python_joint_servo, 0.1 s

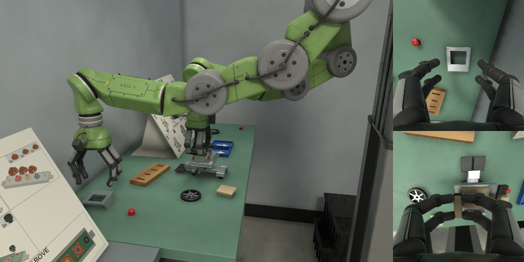R joints -35 -14 69 51 131 132 -105, 430 43 883, 1 0 -100, 3 -100 0, 9, tips 18 -13 129, 18 12 129, -18 13 129, -18 -13 129. L joints 8 35 21 42 41 -121 -136, 640 279 874, 0 0 -100, 98 19 0, 71, tips 19 44 147, 18 -43 147, -18 -44 147, -18 44 147. Torso joints 736. Base. Camera 119 918 1245, 32 -90 -29, -94 -34 -1
right.servo_j([-0.607, -0.252, 1.201, 0.885, 2.292, 2.304, -1.839])
right.gripper.move(0.009)
right.move_thumb(0.018, -0.013, 0.129)
right.move_index(0.018, 0.012, 0.129)
right.move_middle(-0.018, 0.013, 0.129)
right.move_ring(-0.018, -0.013, 0.129)
left.servo_j([0.142, 0.612, 0.368, 0.729, 0.720, -2.112, -2.372])
left.gripper.move(0.071)
left.move_thumb(0.019, 0.044, 0.147)
left.move_index(0.018, -0.043, 0.147)
left.move_middle(-0.018, -0.044, 0.147)
left.move_ring(-0.018, 0.044, 0.147)
torso.move(0.736)
base.move(0.000, 0.000, 0.000)

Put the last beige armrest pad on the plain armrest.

right.servo_j([-0.605, -0.250, 1.202, 0.880, 2.292, 2.308, -1.842])
right.gripper.move(0.000)
right.move_thumb(0.018, -0.008, 0.127)
right.move_index(0.018, 0.003, 0.125)
right.move_middle(-0.018, 0.004, 0.124)
right.move_ring(-0.018, -0.004, 0.125)
left.servo_j([0.142, 0.613, 0.367, 0.728, 0.720, -2.111, -2.373])
left.move_index(0.018, -0.044, 0.147)
